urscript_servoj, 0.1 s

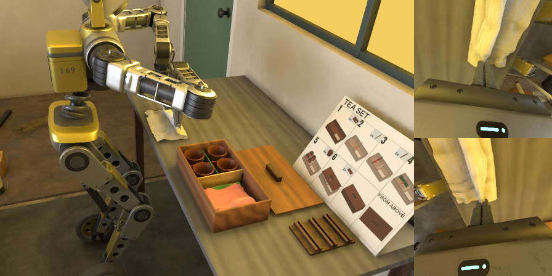R joints 81 46 -95 134 -102 86 -3, 291 -134 70, 0 0 -100, 100 3 0, 2. L joints 88 29 -102 130 81 -81 14, 283 66 71, 0 0 -100, -100 -4 0, 2. Torso joints 364. Base. Camera -58 -1337 803, 31 79 -53, 94 -32 7
servoj([1.4189, 0.7977, -1.6617, 2.3464, -1.7854, 1.5035, -0.0443]) # right
rq_move(250) # right
servoj([1.5442, 0.5048, -1.7762, 2.2607, 1.4094, -1.4165, 0.2410]) # left
rq_move(250) # left
set_torso([0.364])
set_base([0.000, 0.000, 0.0000])

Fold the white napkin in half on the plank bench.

servoj([1.4406, 0.7894, -1.5865, 2.2989, -1.7095, 1.5527, -0.0940]) # right
rq_move(255) # right
servoj([1.6013, 0.5140, -1.7422, 2.2227, 1.4934, -1.4289, 0.1823]) # left
rq_move(247) # left
set_torso([0.365])
set_base([0.000, 0.000, 0.0001])
